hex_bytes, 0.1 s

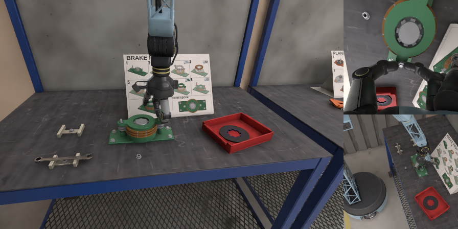R -31 370 630, -1 100 0, -36 0 93, 10, tips 0 -17 158, 30 124 157, 0 16 161, -30 119 162. Base. Camera 447, 2 49 87, 100 -4 0

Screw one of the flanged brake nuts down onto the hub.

8008008007FD8028A2F158007EB8018008008008007EC7FD800800800800800800
